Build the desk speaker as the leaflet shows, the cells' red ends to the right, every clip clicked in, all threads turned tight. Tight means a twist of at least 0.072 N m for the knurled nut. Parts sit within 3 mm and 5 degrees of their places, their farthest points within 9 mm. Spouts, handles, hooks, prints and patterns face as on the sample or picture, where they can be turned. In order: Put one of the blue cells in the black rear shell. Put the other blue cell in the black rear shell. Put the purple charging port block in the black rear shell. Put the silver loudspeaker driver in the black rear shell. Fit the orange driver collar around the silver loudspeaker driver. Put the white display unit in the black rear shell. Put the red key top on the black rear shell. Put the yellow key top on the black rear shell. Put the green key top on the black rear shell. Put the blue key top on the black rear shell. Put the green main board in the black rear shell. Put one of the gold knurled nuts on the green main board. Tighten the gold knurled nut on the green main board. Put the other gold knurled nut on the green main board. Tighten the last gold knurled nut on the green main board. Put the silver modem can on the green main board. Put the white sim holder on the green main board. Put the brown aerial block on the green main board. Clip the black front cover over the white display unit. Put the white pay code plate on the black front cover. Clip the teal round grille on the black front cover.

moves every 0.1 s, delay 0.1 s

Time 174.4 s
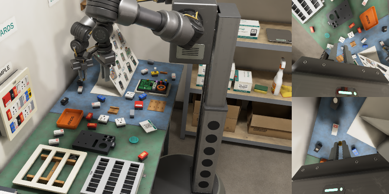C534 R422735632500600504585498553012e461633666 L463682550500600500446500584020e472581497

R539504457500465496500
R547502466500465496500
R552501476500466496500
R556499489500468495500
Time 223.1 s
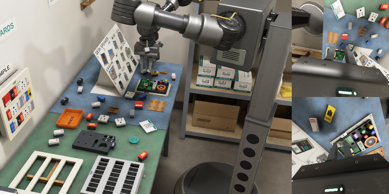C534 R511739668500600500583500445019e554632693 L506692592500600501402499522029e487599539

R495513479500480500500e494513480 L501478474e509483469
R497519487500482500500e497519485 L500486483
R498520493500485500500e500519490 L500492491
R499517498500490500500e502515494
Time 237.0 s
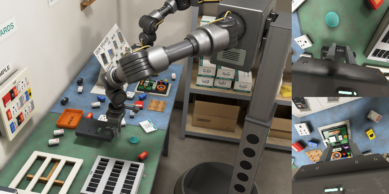C534 R510734660500600501521500598052e554634691 L476742534500600500475500403029e497633492

R543462523 L530496552500499500500e483501536
R543462523 L530497552
R544463524 L531498551
R543462523e530463534 L531498552
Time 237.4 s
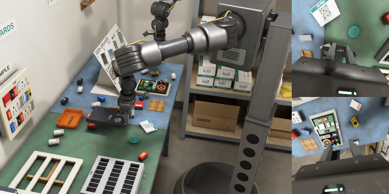C534 R526718669499600500521500598052e563623710 L487740554499600500476500403029e491633505

R543462523e531457529 L531498551
R543462523e534460527 L530498551
R544463523e539467528 L530498551
R544463523 L530498552
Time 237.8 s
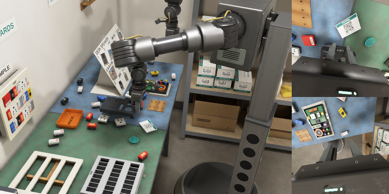C534 R543703679499600500521500598052e576608722 L499739574500600500476500403029e486637525

R543463523e545466524 L531498552
R541464522e546462519 L531498552500499500500
R535470518e540469513 L531498552
R527477513 L530498551
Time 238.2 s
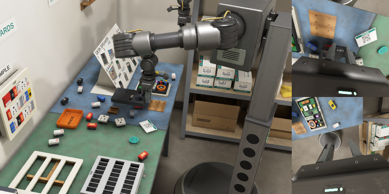C534 R559688688499600500521500598052e593595732 L511738595500600500477500403029e486640548

R516486508 L529498551
R508492505 L529499551
R503497502 L530499552501500500500e522502555
L530499552
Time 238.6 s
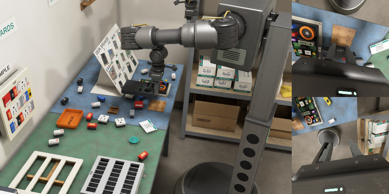C534 R567682692500600500521500598052e603590735 L523738615500600500477500403029e492642571

L530499551
L530502550
L527507545500499501500
L522512538
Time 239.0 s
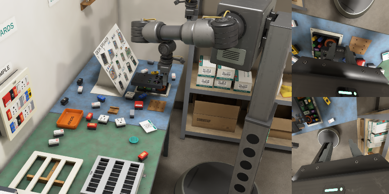C534 R567682692500600500522500598052e603589735 L535738636500600500477500403029e503644591

L514518524
L506520511501500500500
L501516503
L499510500
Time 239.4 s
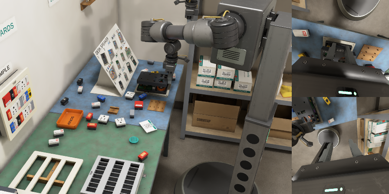C534 R567682692500600500522500598052e603589735 L541744647500600499478499402029e512649601

hold
hold
hold
hold
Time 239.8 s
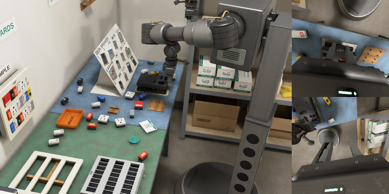C534 R567682692500600500522500598052e603589735 L541747647500600500478500402029e513651601

L500500499
hold
hold
L500500499
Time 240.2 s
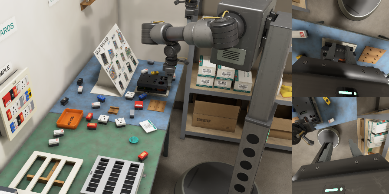C534 R567682692500600500522500598052e603589735 L541747647500600500478500402029e513651601

hold
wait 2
L500504500
L500509500500499500500
L501511500
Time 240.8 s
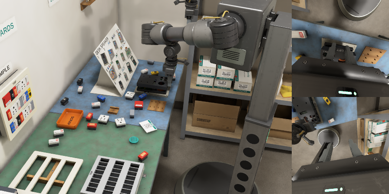C534 R567682692500600500522500598052e603589735 L541748647500600500478500402029e513651601

L500508500
L500504500
hold
L500500500
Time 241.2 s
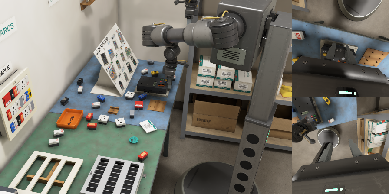C534 R567682692500600500522500598052e603589735 L541751647500600500479500402029e514653601

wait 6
L500500500500500500511
hold
hold
hold
hold
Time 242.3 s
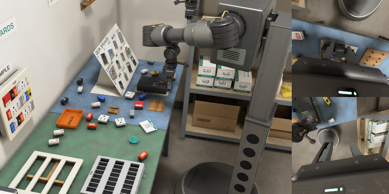C534 R567682692500600500522500598052e603589735 L541751647500600500479500402040e514653601

hold
L500496500
L500490500
L497483501
L492477501
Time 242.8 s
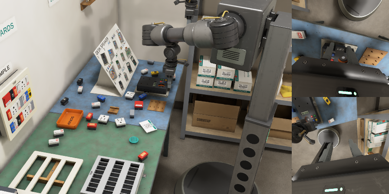C534 R567682692500600500522500598052e603589735 L541749647500600500479500402040e513652601

L482479504
L469488507e491483497
L457496510
L451500511
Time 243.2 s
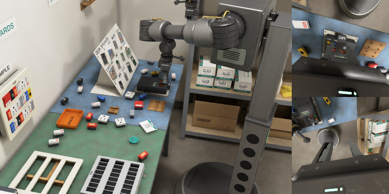C534 R567682692500600500522500598052e603590735 L533742649500600500479500402040e510646600

L456504509
L468511507
L482514504
L492514502
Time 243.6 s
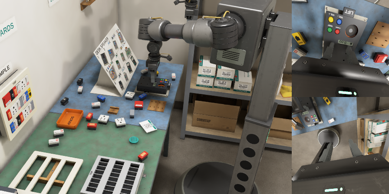C534 R567682692500600500522500598052e603590735 L517745652500600500479500402040e509645600

L499512501
L500512500
L500513499
L500515499
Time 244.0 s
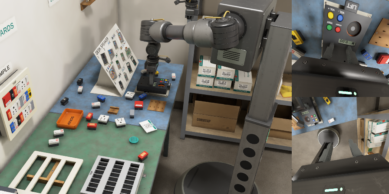C534 R567681691500600500522500598052e603590735 L516748653500600500479500402040e511647601

L500515499
hold
L500512499
L500505499
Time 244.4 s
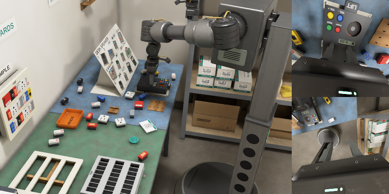C534 R568681691500600500521500598052e603590735 L516748653500600500479500402040e511648601

L500502499
hold
hold
hold
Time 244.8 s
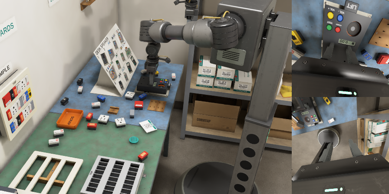C534 R567682692500600500522500598052e603590735 L516748653500600500479500402040e511648600

L500496500500501500500
L500489498500502500500
L499484490500507500500
L499483479500513500534
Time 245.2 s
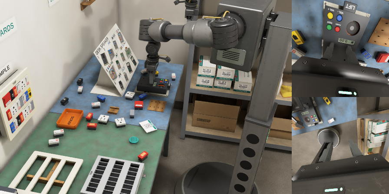C534 R567682692500600500522500598052e603590735 L516745652500600500477500403040e510646600

L498488463500516500500
L497493450500515500500
L496499442500514500500e470491454
L495500441500513500500e473491453
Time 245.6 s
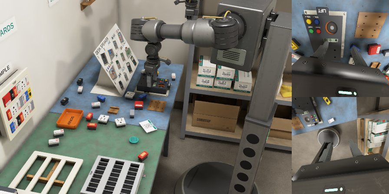C534 R567682692500600500522500598052e603590735 L515741637500600500458500409074e500641589

L496501440500513499500e477493454
L497501441499512499500
L496501441499512500500
L496502441500512500500
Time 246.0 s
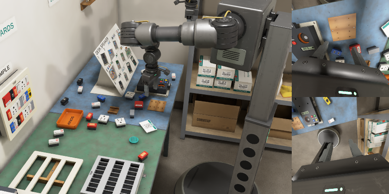C534 R567682692500600500522500598052e603589735 L513742613500600500443500418074e491638571

L496502440500512500500
L495502440500512500500
L495501441500513500500
L496502441499513500500
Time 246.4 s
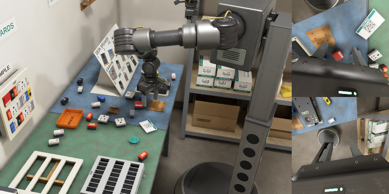C534 R567682692500600500522500598052e603589735 L512742590499600501430500429074e486637550

L497504443499513499500e502505438
L497507447499514499500
L497512460500514500500
L498515474500513500500e507510472
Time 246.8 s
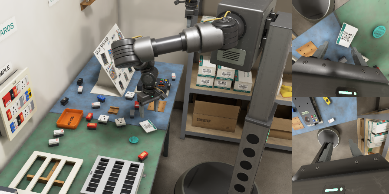C534 R567682692500600500522500598052e603590735 L510744568500600500418500443074e486639526

L499513488500509500500e506513483
L499508497500505500500e505512491
hold
hold
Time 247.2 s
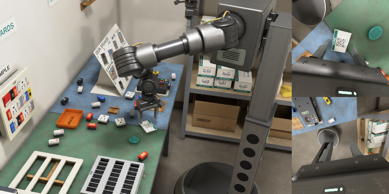C534 R567682692500600500522500598052e603590735 L510749564500600500412500453074e489643518

hold
L500506500500500500494
L500512500
L500519500
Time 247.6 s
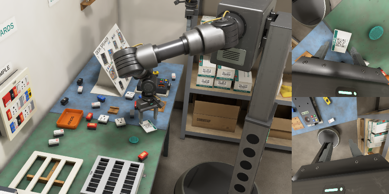C534 R567682692500600500522500598052e603589735 L510750564500600500412500453068e489644518

L500522500
L500518500
L500511500
hold
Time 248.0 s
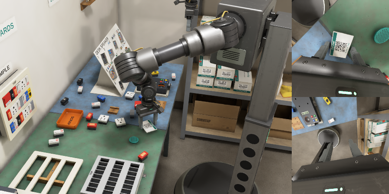C534 R567682692500600500522500598052e603589735 L510758564500600500412500453068e491650519

hold
hold
L500500500500500500460
L500500500500500500460
L500500500500500500460
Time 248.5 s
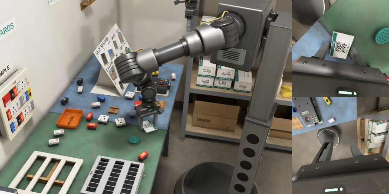C534 R567682692500600500522500598052e603589735 L510758564500600500412500453058e491650519

L500500500500500500490
L500500500500500500490
L500500500500500500490
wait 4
L500494500
L500487500500499500500
L500479501500493500500
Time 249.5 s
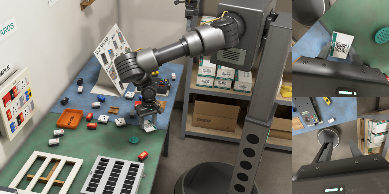C534 R567682692500600500522500598052e603590735 L510757564500600500412500453057e490649519

L501474504500485500500
L500471512500475500500
L499471522500469500500e492483519
L498476535500465500500
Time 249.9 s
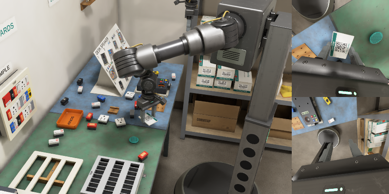C534 R567681692500600500522500598052e603590735 L510746567500600501426500433057e489644518

L498483546499464500500
L498492553499465500500
L498496557500466500500
L499498558500466500500
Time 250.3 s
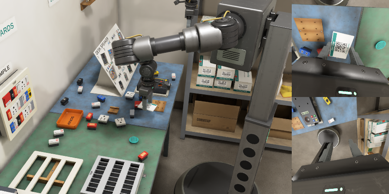C534 R567682692500600500522500598052e603589735 L509741585500600500465500406057e486641534

L499497558500466500500
L499497558500466500500
L498497559500466501500
L498498559500466501500e513503549
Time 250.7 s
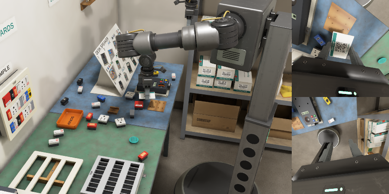C534 R567681692500600500522500598052e603589735 L508740608500600500511500401057e488644555

L498498558501467500500e516503549
L498497558501466500500
L498497557500466500500
L499499556500466501500
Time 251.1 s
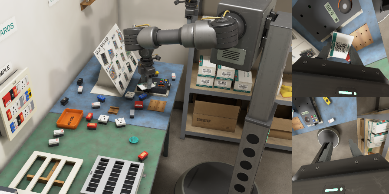C534 R567682692500600500522500598052e603589735 L507739631501600500555500416057e494645575

L498501552500466501500
L499505543501465501500
L498509533501466501500
L498511520501471501500
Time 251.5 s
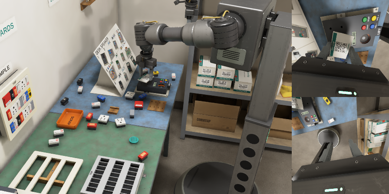C534 R567682692500600500522500598052e603589735 L507740651500600500587500451057e505648593

L498511510500477500500
L499508503500485500500
L500505501500492500500
L500502500
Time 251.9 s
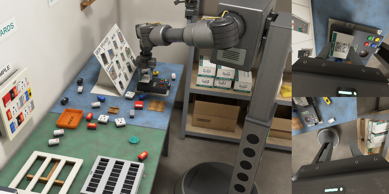C534 R567682692500600500521500598052e603589735 L506744655500600500597500477057e512652599

hold
hold
hold
L500505499
L500510499
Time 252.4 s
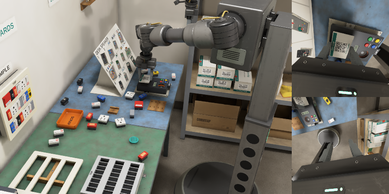C534 R567682692500600500522500598052e603589735 L506744655500600500598500478057e512652599

L500514499500499500500
L500513500
L500512500
L500513500
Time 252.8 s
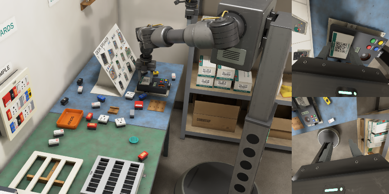C534 R567681692500600500522500598052e603589735 L506748655500600500598500479057e514654600

L500514500
hold
hold
hold
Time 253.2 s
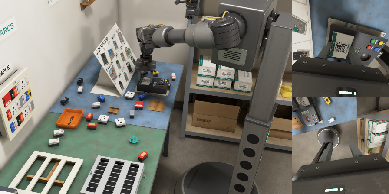C534 R568681691500600500521500598052e603590735 L506748655500600500598500479057e514655601

hold
L500506500
L500499500
L500498500
hold
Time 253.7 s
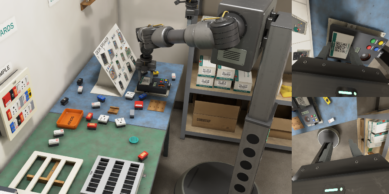C534 R567682692500600500522500598052e603590735 L506748655500600500598500479057e514655600

hold
hold
hold
L500498500500500500510
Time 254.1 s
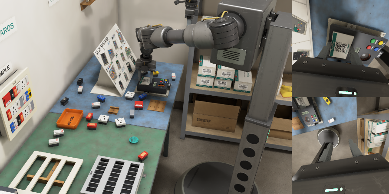C534 R567681692500600500522500598052e603589735 L506748655500600500598500479057e513655600

hold
hold
hold
L500497499
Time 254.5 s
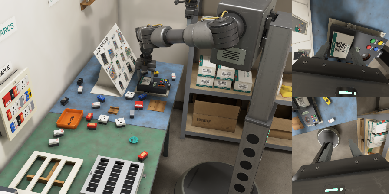C534 R567681692500600500522500598052e603589735 L506747655499600500598500479067e513654600

L500491499
L499486493500497500500
L498485481500494500500e478492478
L496487466501492500495e467488464
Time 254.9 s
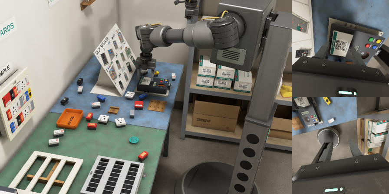C534 R567682692500600500522500598052e603589735 L506744654500600500598500480067e511653598

L494492451500492500500e464487455
L493497442500492499500e465486448
L493500438500493499500e469491444
L494501439500494499500e475497444
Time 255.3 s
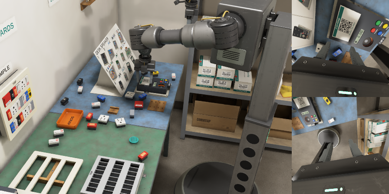C534 R567682692500600500522500598052e603589735 L504741637499600500600501491062e498648582

L494502439499494499500e480500442
L494502440499494499500
L493502439500494500500
L494502440500495500500
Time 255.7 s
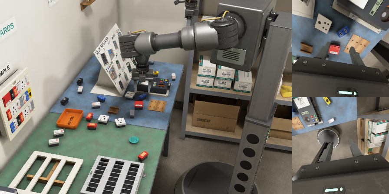C534 R567682692500600500522500598052e603589735 L502741613500600500600500499062e490647559

L493501440500494500500
L493501440499494500500
L494501440499494499500e501493442
L494502441500495499500
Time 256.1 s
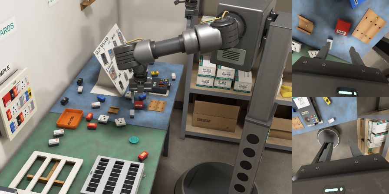C534 R567682692500600500522500598052e603590735 L499742589499600500600501507062e488647535

L493501440500494500500
L493501440500494500500
L493501440500494500500
L493503441500494500500
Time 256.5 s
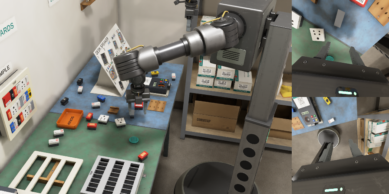C534 R567682692500600500522500598052e603590735 L497742566500600500599500515062e491645512

L494506443500493500500
L495510451500493500500
L496513464499493500500
L497513478499494500500
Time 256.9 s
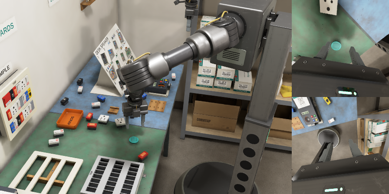C534 R567681692500600500522500598052e603590735 L494744544500600501597500524062e500643492

L499510491500495500500
L499506498
L500503500
hold
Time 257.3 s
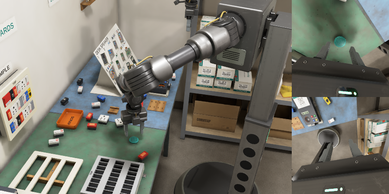C534 R567682692500600500522500598052e603590735 L493749538500600500595500530062e502644488

hold
hold
L500505500500498500493
L500511500500497500500
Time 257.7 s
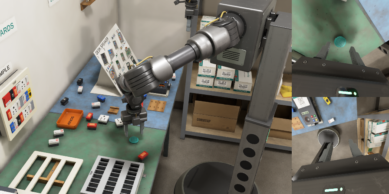C534 R567682692500600500522500598052e603589735 L493749538500600500595500531062e502644488

L500519500500497500500
L499522500500498500500
L500519500
L500511500
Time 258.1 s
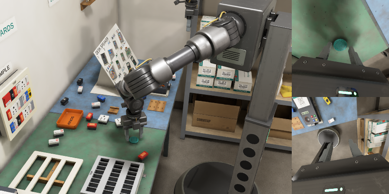C534 R567682692500600500522500598052e603590735 L493756538500600500594500534055e502648490

hold
hold
hold
L500500500500499500460
L500500500500499500460
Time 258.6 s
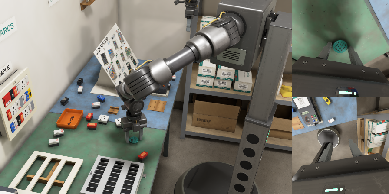C534 R567682692500600500522500598052e603590735 L493758538500600500594500534055e502649491

L500500500500500500460
L500500500500500500490
L500500500500500500490
L500500500500500500490
hold
